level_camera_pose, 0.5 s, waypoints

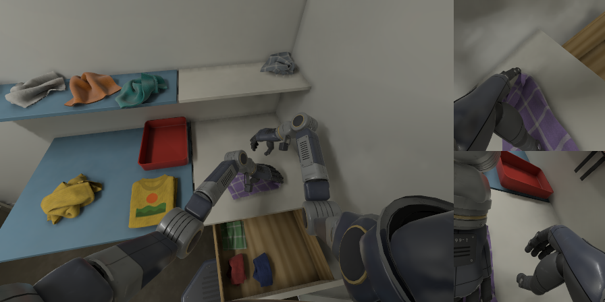R 150 615 477, -5 100 -1, -86 -3 51, 40, tips 15 19 124, 21 74 125, 4 74 125, -12 75 121, -28 76 109. L 153 719 361, 3 100 1, -99 3 -14, 96, tips 8 18 120, 26 -140 101, 4 -148 107, -16 -140 102, -37 -121 87. Base. Head -10 52. Camera 1491, 0 79 61, 100 0 0
R537654369495600499414497551040t500500500i500500500m500500500r500500500l500500500 L538680340503600501401503486096t500500500i500500500m500500500r500500500l500500500 B500500500 E500500

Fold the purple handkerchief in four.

R538654369496600499414497550040t500499500l500501499 L536679340508600501401508486096i500500499m500501501 B500499500
